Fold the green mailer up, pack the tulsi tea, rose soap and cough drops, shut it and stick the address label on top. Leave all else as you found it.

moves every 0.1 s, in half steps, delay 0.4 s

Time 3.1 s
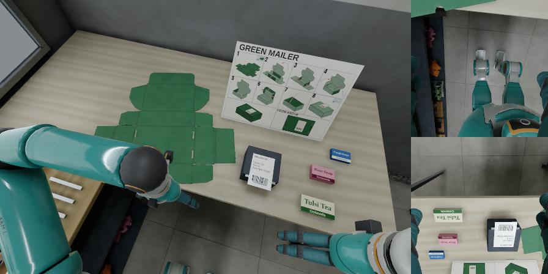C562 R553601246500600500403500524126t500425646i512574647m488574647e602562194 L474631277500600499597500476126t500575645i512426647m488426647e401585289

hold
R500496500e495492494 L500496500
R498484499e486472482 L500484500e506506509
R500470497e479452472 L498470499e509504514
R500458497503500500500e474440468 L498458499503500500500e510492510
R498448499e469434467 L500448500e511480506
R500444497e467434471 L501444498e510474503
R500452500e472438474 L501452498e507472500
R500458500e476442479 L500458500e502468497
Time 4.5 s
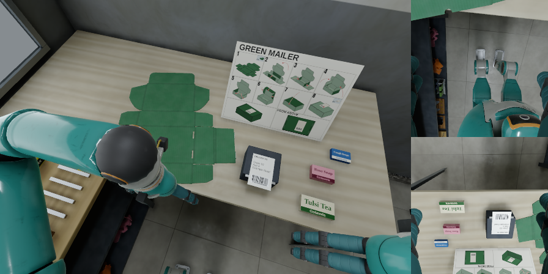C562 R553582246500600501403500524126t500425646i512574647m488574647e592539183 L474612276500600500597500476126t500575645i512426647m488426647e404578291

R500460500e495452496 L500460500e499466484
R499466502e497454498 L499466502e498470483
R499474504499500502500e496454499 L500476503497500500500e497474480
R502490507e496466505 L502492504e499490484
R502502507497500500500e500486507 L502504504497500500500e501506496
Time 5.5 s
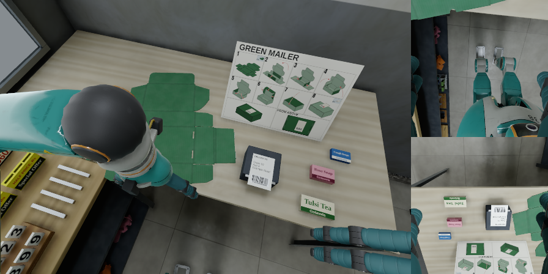C562 R553568246500600499403500524126t500425646i512574647m488574647e586515180 L474597276499600498597500476126t500575645i512426647m488426647e404563284

B506505504
B514512508
B523519512
B530525517
B535530520
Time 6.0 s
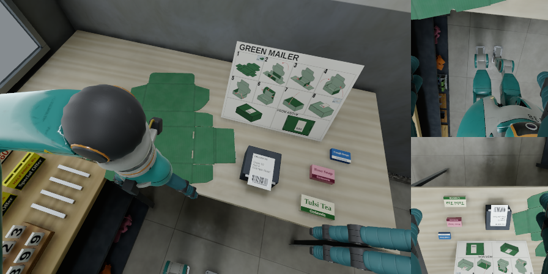C562 R553567247500600500403500524126t500425646i512574647m488574647e586515181 L473597277500600499597500476126t500575645i512426647m488426647e404564285

B538533522
B539534523
B539533523
B537532522
B534529520
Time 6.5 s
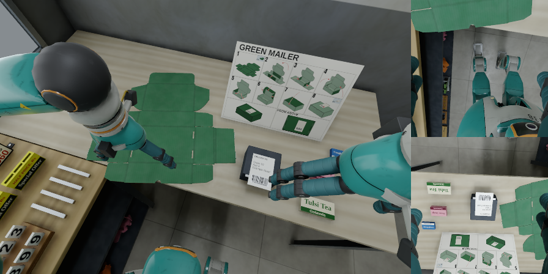C562 R540567268500600500402500518126t500425646i512574647m488574647e579515201 L459597293500600499598500482126t500575645i512426647m488426647e391564295

B528524516
B521518512
B514512508
B506505504
hold
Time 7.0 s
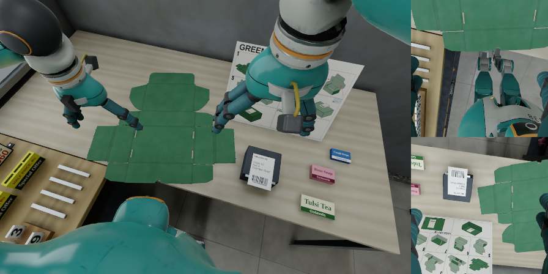C562 R520567297500600499400500510126t500425646i512574647m488574647e564515233 L437597315500600499600500490126t500575645i512426647m488426647e369564311

hold
hold
hold
hold
hold
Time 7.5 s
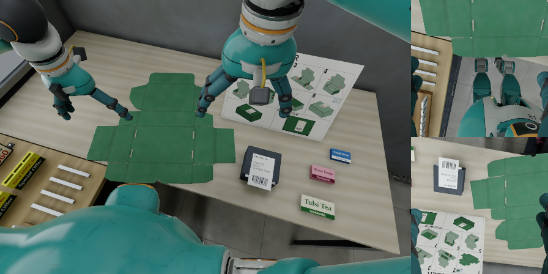C562 R515567303500600500400500508126t500425646i512574647m488574647e558515243 L432597319500600499600500492126t500575645i512426647m488426647e362564316

hold
hold
hold
hold
hold
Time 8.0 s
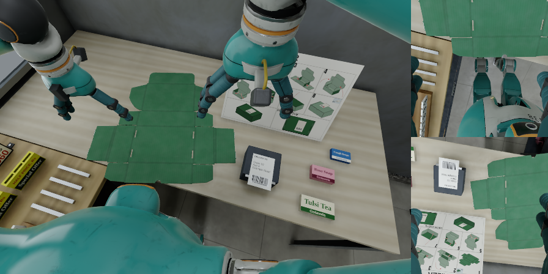C562 R515567303500600500400500508126t500425646i512574647m488574647e559515243 L432597319500600499600500492126t500575645i512426647m488426647e362564316

L500500500
R500500500
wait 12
L492508511498474499500t500497500i500503500m500503500e482478484
L482514524497448498500t500488500i500512500m500512500e464458468
L477514528498440496500t500488500i500512500m500512500e464472471
L477516528498440496500t500490500i500511500m500511500e474494481
L479516529497438498500t500493500i500511500m500511500
L479516529497438498500t500494500i500511500m500511500
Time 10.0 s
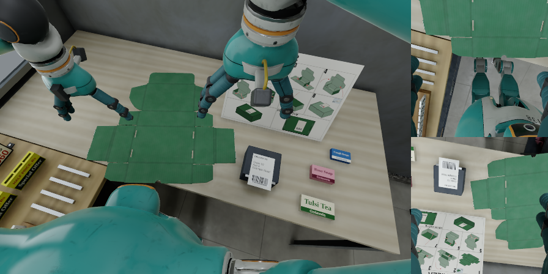C562 R515567303500600500400500508126t500425646i512574647m488574647e559515243 L431598320500600499600500500126t500574646i512427647m488427647e360562315

L479518529498440496500t500494500i500510500m500510500
L479516529498440496500t500494500i500504500m500504500
L480516527498440496500t500493500i500504500m500504500
L479516529497438498500t500501500
L479516529497438498500t500489500i500513499m500513499
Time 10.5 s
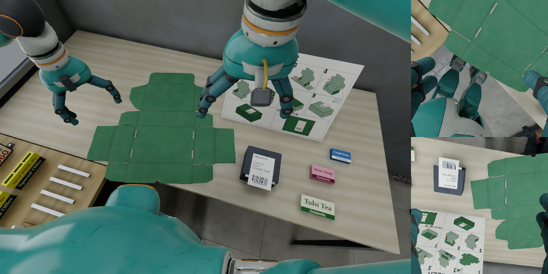C562 R515567303500600500400500508126t500425646i512574647m488574647e559515243 L425602328504600497584499555096t500559646i512446647m488446647e353559309

L477516528498440496500t500497500i500501500m500501500
L477516528498440496500t500493500i500503500m500503500
L481514526497444498500t500501499i500495500m500495500
L488508516498464499500e493494492
hold
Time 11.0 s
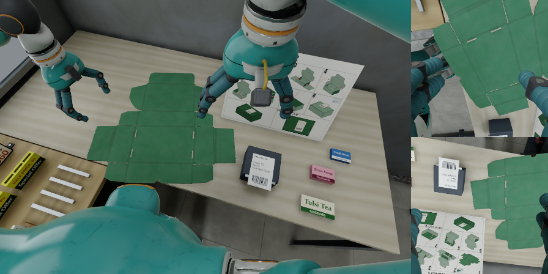C562 R515567303500600500400500508126t500425646i512574647m488574647e559515243 L419607336508600498539499592081t500552646i512454647m488454647e348561306

Lt500501500i500498500m500498500
hold
hold
R502500501
R506498502502500501500
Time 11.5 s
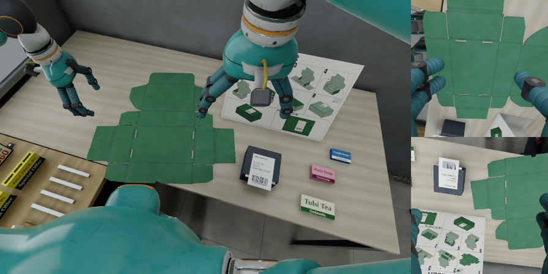C562 R515567303500600500400500508126t500425646i512574647m488574647e559515243 L415610341510599500501500600078t500548645i512453647m488453647e345561303

R513494502503498502500e508502489
R520492503508496503500e513504482
R526490505509496504500e520508480
R532488507508494506500e523514480
R538486509511492506500e526516475
R544486508512492507500e533522472
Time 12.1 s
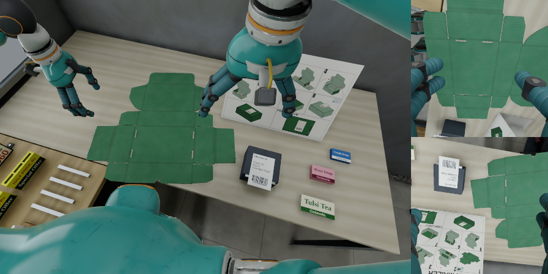C562 R516567303499600501400499507126t500425646i512574647m488574647e560516242 L415609341510599500502500600080t500549646i512452647m488452647e345561303

R546486505514490508500e537524470
R550490507516488509500e539530471
R552492511517486510500e540536473
R552498511516482509500e543542479
R550502513517480508500e544546485
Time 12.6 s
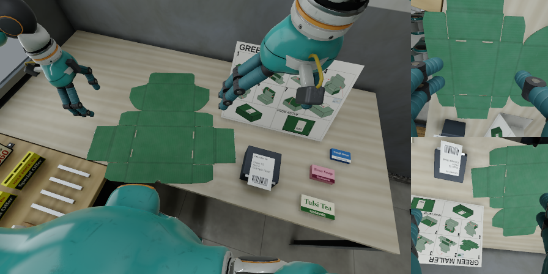C562 R526563305493599511400493501126t500425646i512574647m488574647e567520235 L415609341510599500502500600080t500549646i512452647m488452647e345560303

R546506515518478509500e543548489
R540514520518474509500e542552497
R532518524518470506500e540554507
R524524528518468506500e538558516
R513526532519466504500e534558525
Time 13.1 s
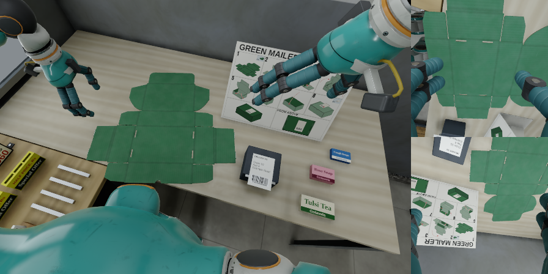C562 R539562308481595524402485484126t500425646i512574647m488574647e578530229 L415609341510599500502500600080t500549646i512452647m488452647e345560303

R500530537519462502500e528554536
R489534542517460500500
R477536545514460501500e520548557
R464542548511460498500e513542567
R449546549510460497500e503534577
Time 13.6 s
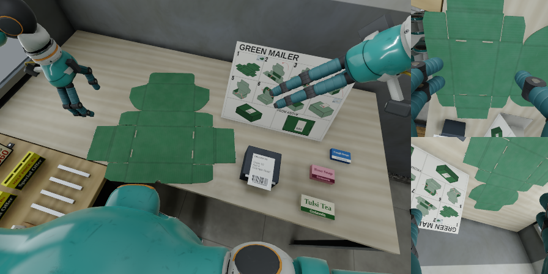C562 R546567315466588532413484454126t500425646i512574647m488574647e589546232 L415609341510599500502500600080t500549646i512452647m488452647e345561303

R440552547504462495500e494532585
R433550543500466493500e488520583
R428554536499468492500e478510583
R426552529497470490500e473502577
R428552523495472486500e465500581
